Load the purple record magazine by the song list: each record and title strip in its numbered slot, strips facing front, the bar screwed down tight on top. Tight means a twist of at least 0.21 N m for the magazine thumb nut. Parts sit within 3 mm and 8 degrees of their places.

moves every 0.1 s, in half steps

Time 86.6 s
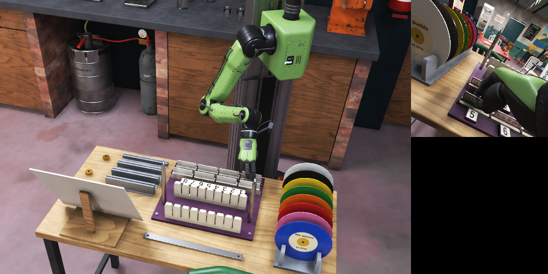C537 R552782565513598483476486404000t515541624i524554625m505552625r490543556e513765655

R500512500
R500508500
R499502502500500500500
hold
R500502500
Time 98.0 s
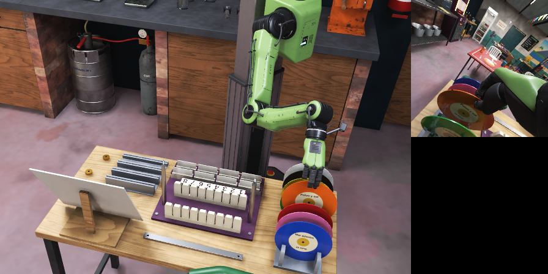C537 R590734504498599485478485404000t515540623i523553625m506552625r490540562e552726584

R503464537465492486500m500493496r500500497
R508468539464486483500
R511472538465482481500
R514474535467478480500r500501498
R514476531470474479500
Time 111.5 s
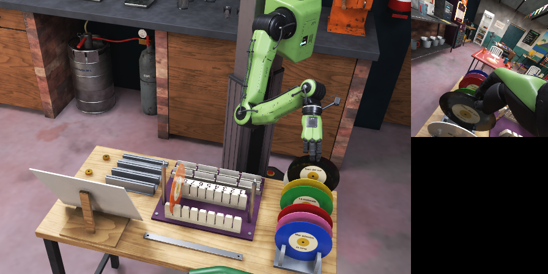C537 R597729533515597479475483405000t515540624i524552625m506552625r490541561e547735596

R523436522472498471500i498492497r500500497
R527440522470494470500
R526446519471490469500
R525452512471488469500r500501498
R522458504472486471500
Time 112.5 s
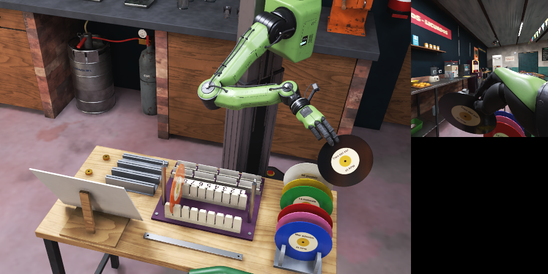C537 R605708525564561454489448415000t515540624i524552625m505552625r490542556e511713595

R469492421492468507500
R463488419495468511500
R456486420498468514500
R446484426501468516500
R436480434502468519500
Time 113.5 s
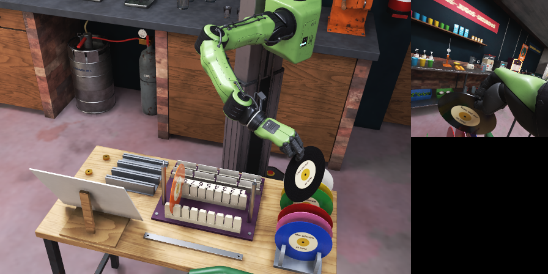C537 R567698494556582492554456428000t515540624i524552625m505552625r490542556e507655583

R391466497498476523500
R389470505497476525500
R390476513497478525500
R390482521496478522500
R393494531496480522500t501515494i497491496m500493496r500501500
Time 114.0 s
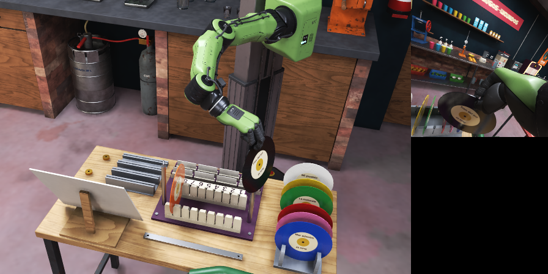C537 R537691498539592498575467443000t515540624i524552625m505552625r490542556e512650580

R395508539494480522500
R401526546495480520500e501534494
R407546551496480518500
R415560555497478516500
R423568556496480514500
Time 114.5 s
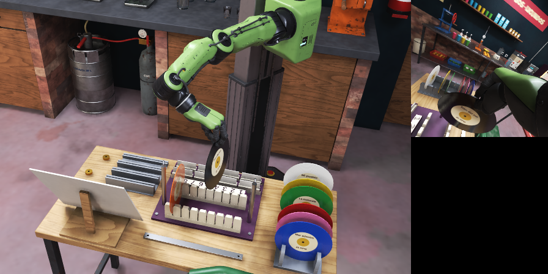C537 R513699509524597499588478458000t514540624i523552625m506552625r490543556e511658579

R428576559497480512500
R434580560498482510500
R440580558498484510500
R445576551496486509500
R455568543496488509500
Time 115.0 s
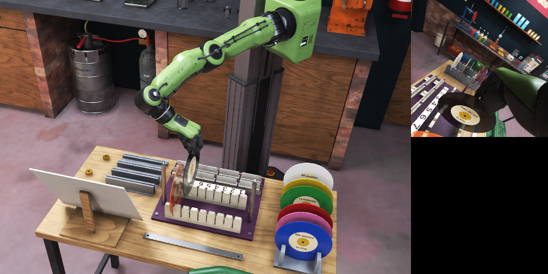C537 R494722524515599498595485474000t514540624i523552625m506552625r490543556e505669583

R471556533497492507500
R487544518
R497532507
R502514501497500501500
hold
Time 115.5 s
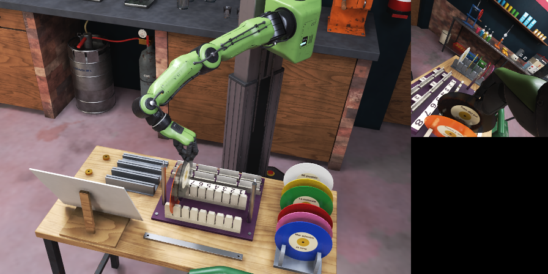C537 R491731528513599497596487477000t514540624i523552625m506552625r490543556e502672586

R502500501500500500500
hold
R501504503500498500500
R502514505496496498500
R501524507
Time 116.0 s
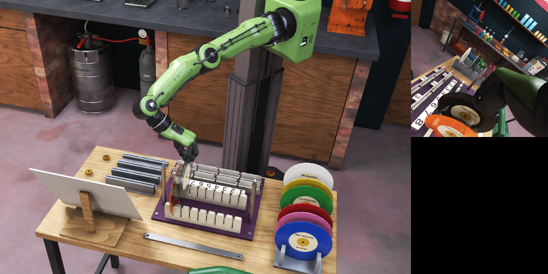C537 R491733528514599496597486479000t514540624i523552625m506552625r490543556e502673587

R500528504496500500500
R500530504496500500500
R502534505495500502500
R502536505495502502500
R501538503495504502500
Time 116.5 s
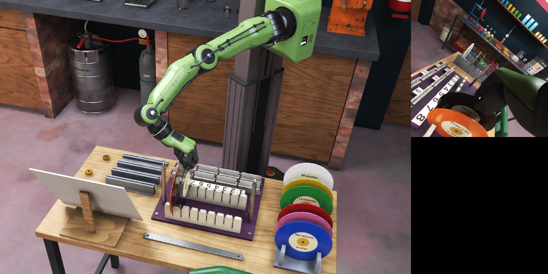C537 R491741529513599492597486479000t514540624i523552625m506552625r490543556e500675589

R501536503497506501500
R500530500500508500500
R499518497500510500500
R501508498
hold
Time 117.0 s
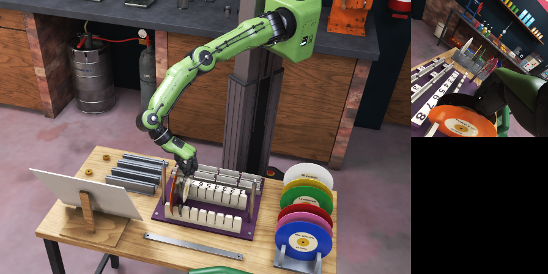C537 R491748529512599491595486473000t514540624i523552625m506552625r490543556e498677591

R501500503500500500500
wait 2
R500500500t502512496i499494498m500494497
Rt501505499i500498499m500498499
Rt500499500i500501500m500501500
Rt500498500i500502500m500502500
Rt500497500i500503500m500503500
Rt500496500i500504500m500504500
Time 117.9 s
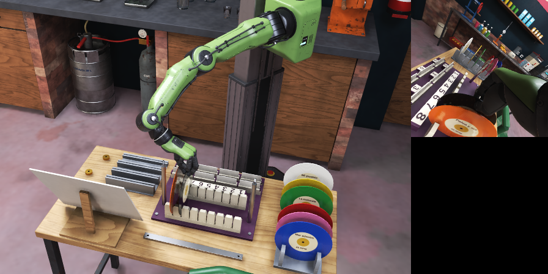C537 R491748529512599491595486473001t514538624i523554625m506554625r490543556e498677591

Rt500495500i500506500m500505500r500498504
Rt501497500m500504500r500499505
Rm500503500r500499505
Rr500499506
hold
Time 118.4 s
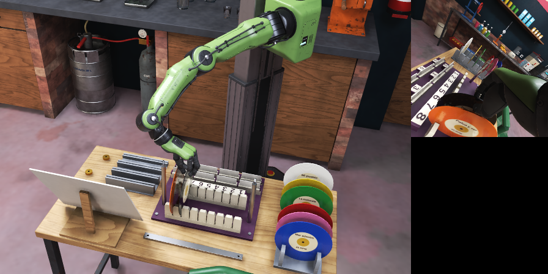C537 R491748529512599491595486473011t515534624i523560625m506560625r490542561e498677591

Rr500499504
R500496500
R500482500504500500500
R502466496508500497500r500500501
R515462483507506494500
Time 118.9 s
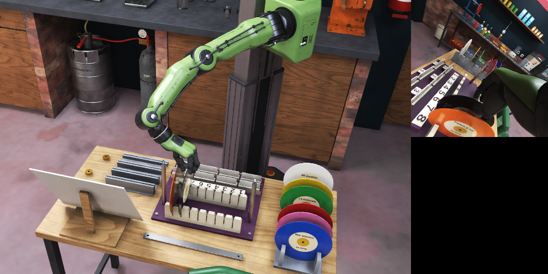C537 R491746529513599493595486472012t515534624i523560625m506561625r490541565e499676590

R535466463502512490500
R557482440497520488500
R572496426493528486500
R584510416490534484500
R591520415485538484500
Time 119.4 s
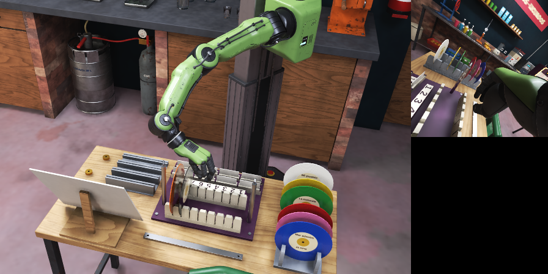C537 R507741513522597487585474454012t515534624i523560625m506561625r490541566e501675588

R596526417481542484500
R601526421478544485500
R601524430477546487500
R600520443479548488500
R597514457481550489500
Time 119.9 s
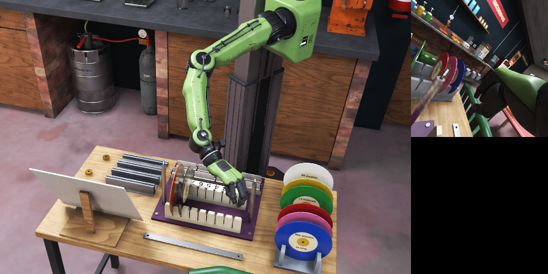C537 R534747493524589461556455431012t515534624i523560625m506561625r490541566e499683591

R594506469480550491500
R592498479484552492500
R591492485489552495500
R595486487497552496500
R598478484509550495500
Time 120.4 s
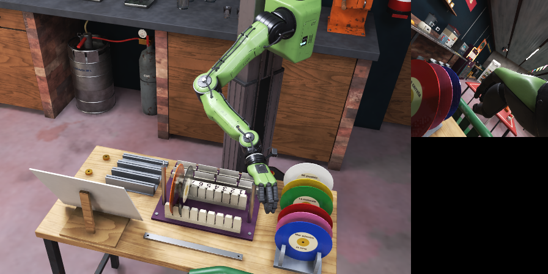C537 R557746487506583444516444419012t515534624i523560625m506561625r490541566e510710595

R597470482522546495500
R591464481534540494500
R578464484540532495500
R563468488543524494500
R548478492538516494500
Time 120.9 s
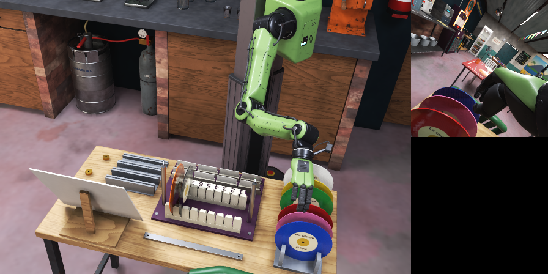C537 R580738484495596473483472405012t515534624i523560625m506561625r490541566e549722581

R537488496534512494500
R521508497521506497500
R507526499509500500500
R500524500
R498508499500500500500
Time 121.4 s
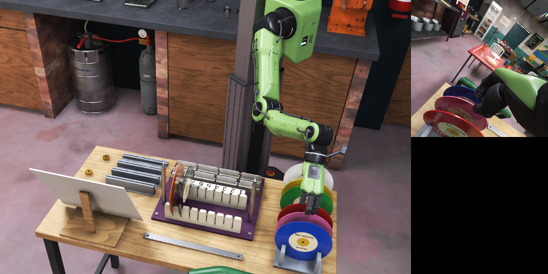C537 R585741484497599490478490403012t515534624i523560625m506561625r490541566e560717576

R500500500
hold
hold
hold
R500508500
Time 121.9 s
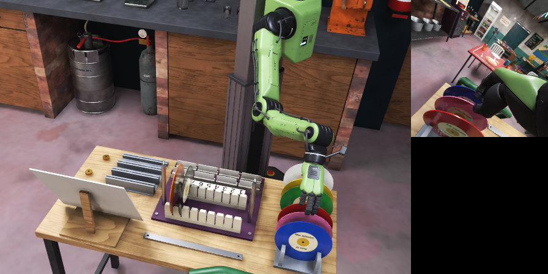C537 R585741483497599490478489403012t515534624i523560625m506561625r490541566e560717576

R501516498502500501500
R503524499502498501500
R502526501502498501500
R500524500
R500516500
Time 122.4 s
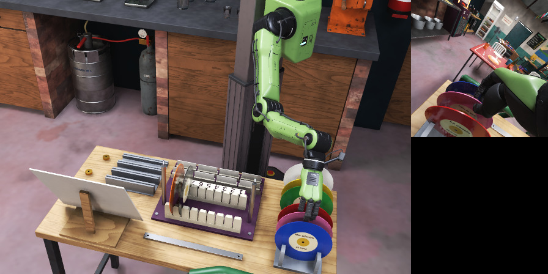C537 R585747483497600491479491403012t515534624i523560625m506561625r490541566e561718577

R500508500
R500502500500500500500
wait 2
Rt500503500i500496500m500495500
hold
R502500501t500503500i500496500m500495500
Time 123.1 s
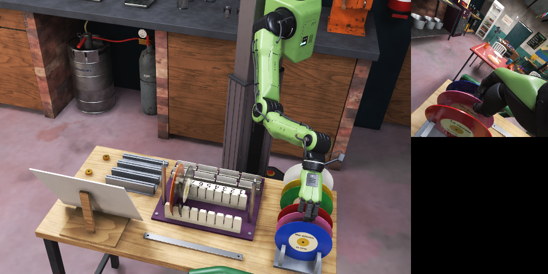C537 R585748483497600491479491403007t515535624i523557625m506557625r490541566e561719577

Rt500503500i500495500m500495500
Rt500503500m500495500
Rt500503501i500495500
Rt500500501i500498500m500499500
R500500500t501506498i499497499m500498498r500500499
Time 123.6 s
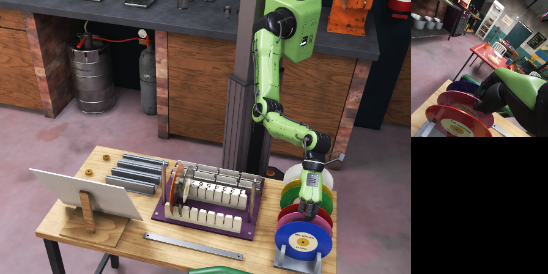C537 R586748483497600491480491403000t515537625i524552626m506552626r490541566e561719577

Rt501513495i499495498m500495497r500500497
Rt502517493i498493497m500493496
R500490500r500500497
R499470502498502499500t501516494i498491496m499491496r500500497
R499450502496504498500
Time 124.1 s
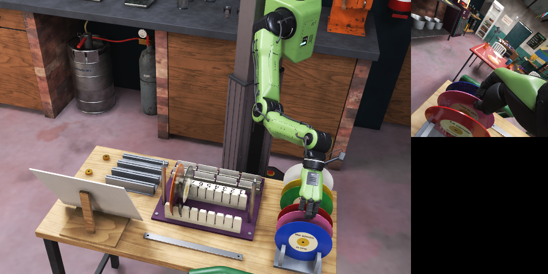C537 R585745483497600491479490403000t515540624i523552625m507552625r490541562e561718577

R497436501494504499500r500500497
R490426506493502501500i498492497m499492496r500500497
R480418515492500507500
R459420525492496516500i498493497r500501497
R436426534492494527500
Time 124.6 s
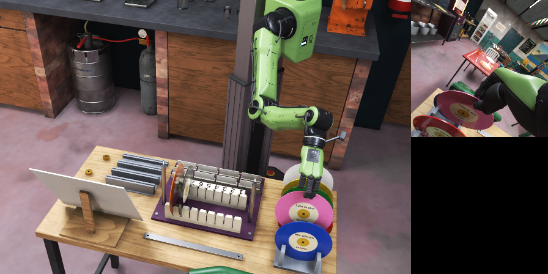C537 R580725486491598484479482404000t515539624i524551625m507551625r490541558e555715575

R421440536491494533500
R413454530487492538500t502516494r500501499
R415478515482488538500
R427504496478484534500
R440528478475478526500
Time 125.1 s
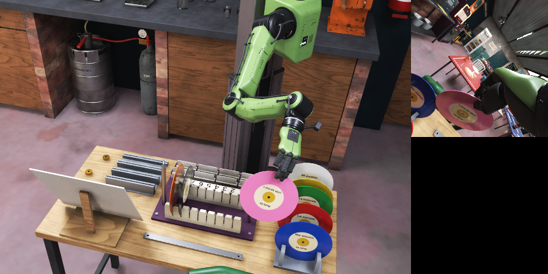C537 R558716490464587467497463407000t515539624i524552625m507551625r490542556e532713581

R454548465474472514500
R462558462475466506500
R467560467480460500500
R464554479487458499500
R459544489495458496500
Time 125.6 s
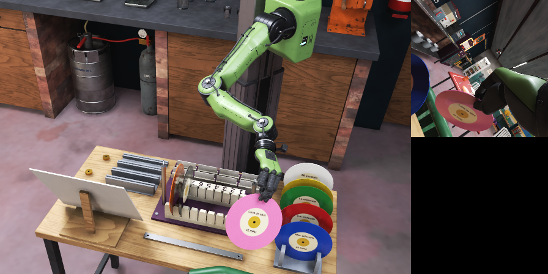C537 R547729481474575440529447420000t515539624i524552625m507551625r490542556e509704590

R453530500504458495500
R452518508514458498500
R456508510524462500500
R459502507530466503500
R462496506531468504500
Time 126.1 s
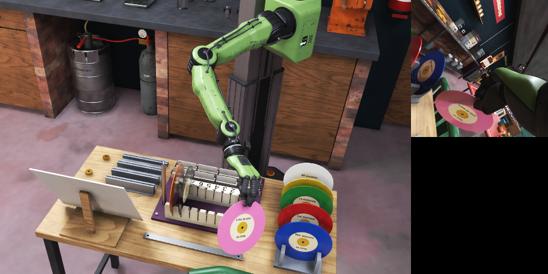C537 R536735482494583444553455428000t515539624i524552625m507551625r490542556e501674587

R460490510533468505500
R456486519533468505500
R451480530531468504500
R445474543530466503500
R440470558527464499500
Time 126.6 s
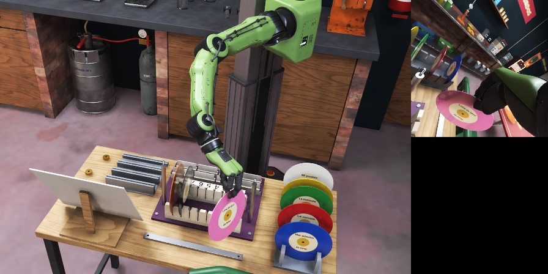C537 R524732488504595470575477438000t515539624i524552625m507551625r490542556e508663581

R436470571525464498500
R430474582521464497500
R432480589520466496500
R435488596517468497500
R442498590514470498500
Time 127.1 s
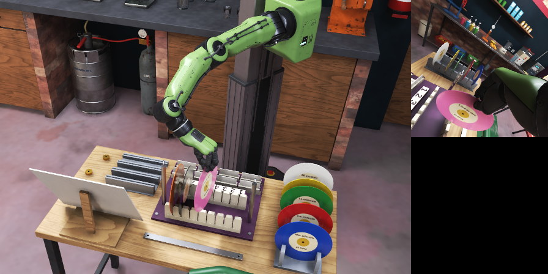C537 R505725512512599494593487465000t515539624i524552625m507551625r490542556e507666582

R452508579510474498500
R468520558505482498500
R486532531
R497532512500498500500
hold
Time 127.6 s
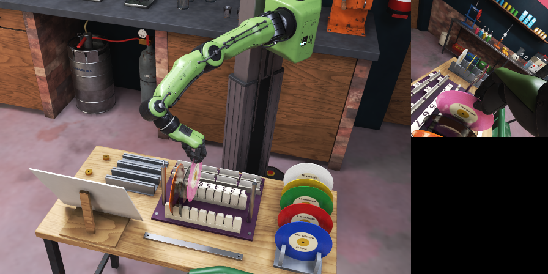C537 R497729524513599500596487476000t515539624i524552625m507551625r490542556e504670584

R502504501
hold
hold
R502510501497496501500
R504522502496494505500
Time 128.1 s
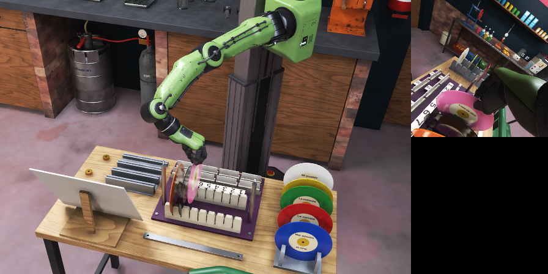C537 R498732524513599500597487478000t515539624i524552625m507551625r490542556e504670584

R501528503496496503500
R501530503495498502500t502517493r500501500
R500534504495500502500
R502536505496500500500
R502538505496504500500
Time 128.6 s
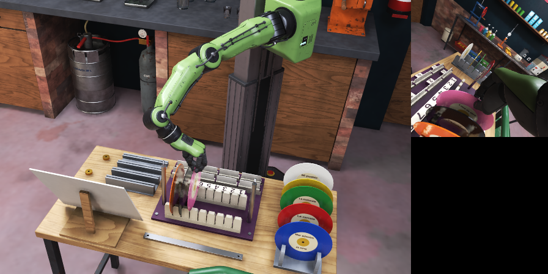C537 R498741525511599495597488480000t516540624i524552625m507551625r490543556e502672586

R501538503496506500500
R500532500497508501500
R501522498500510500500
R500512500
R500504500500502500500
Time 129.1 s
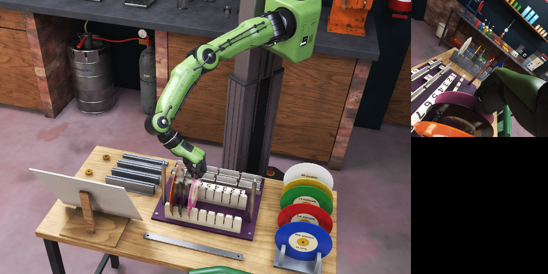C537 R498748525510599493596488474000t515540624i524551625m507552625r490543556e501674588

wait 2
Rt501508497i499497499m499496498
Rt501500500i500500501m500499500
Rt500499500i500502500m500501500
Rt500498500i500503500m500503500
Rt500497500i501507501m500504500
Rt500494500i500507500m500508500r500499502
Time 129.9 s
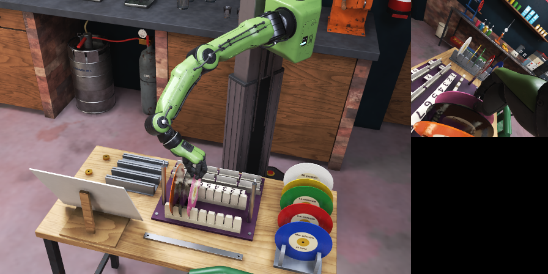C537 R498748525510599493596488473002t515537624i524554625m507554626r490543556e501674588

Rt500495500r500498506
Rt500498500r500497507
Rm500501500r500498506
Rr500499504
Rr500500503
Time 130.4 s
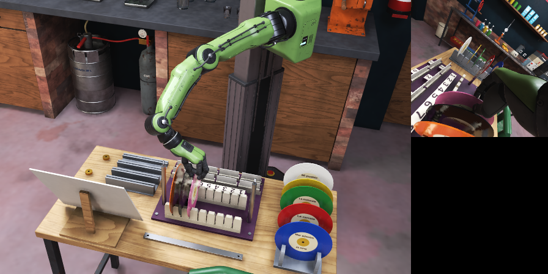C537 R498748525510599493596488473012t515533624i524560625m507561626r490540564e501674588

hold
R500490500503500499500
R500474500505500498500
R509462491508504497500
R524462478508508493500
